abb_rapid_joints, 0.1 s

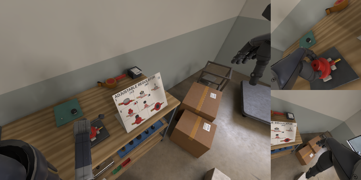R joints 47 96 -37 93 71 -115 34, 481 -257 576, 0 0 -100, 100 0 0, 96, tips 15 -12 123, 21 106 124, 4 106 125, -13 107 122, -28 104 102. L joints 74 -9 -45 104 -21 -64 24, 386 382 90, -1 -1 -100, -62 -78 1, 34, tips 16 -21 124, 23 -70 125, 5 -70 125, -10 -40 58, -21 -40 53. Torso joints 775. Base. Head 12 44. Camera 113 16 780, 70 15 -70, 21 -98 0
T_ROB_R: MoveAbsJ [47.1,96.0,-36.9,93.1,70.6,-115.0,34.1], vmax, fine, tool0;
T_ROB_R: g_MoveTo 96.0;
T_ROB_R: Set_thumb [14.9,-12.0,123.1];
T_ROB_R: Set_index [21.1,105.6,124.2];
T_ROB_R: Set_middle [3.9,106.3,125.3];
T_ROB_R: Set_ring [-12.5,106.7,121.6];
T_ROB_R: Set_little [-28.1,104.4,102.2];
T_ROB_L: MoveAbsJ [74.1,-9.2,-45.2,103.9,-20.7,-63.5,23.8], vmax, fine, tool0;
T_ROB_L: g_MoveTo 33.6;
T_ROB_L: Set_thumb [15.7,-21.5,124.0];
T_ROB_L: Set_index [23.4,-70.5,124.9];
T_ROB_L: Set_middle [5.3,-69.6,125.0];
T_ROB_L: Set_ring [-9.6,-40.0,58.2];
T_ROB_L: Set_little [-21.2,-40.2,52.7];
Set_torso [774.9];
Set_base [0.0,0.0,0.0];
Set_head [12.1,44.1];

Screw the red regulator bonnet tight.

T_ROB_R: MoveAbsJ [47.2,96.0,-36.8,93.2,70.7,-115.0,34.2], vmax, fine, tool0;
T_ROB_L: MoveAbsJ [72.7,-9.8,-35.1,105.0,-0.4,-60.3,-8.8], vmax, fine, tool0;
T_ROB_L: g_MoveTo 19.0;
T_ROB_L: Set_thumb [16.5,-49.0,115.2];
T_ROB_L: Set_index [21.6,-55.5,121.2];
T_ROB_L: Set_middle [5.5,-56.2,119.8];
T_ROB_L: Set_ring [-9.7,-40.9,57.5];
T_ROB_L: Set_little [-21.1,-41.1,51.2];
Set_base [0.0,-0.1,0.0];
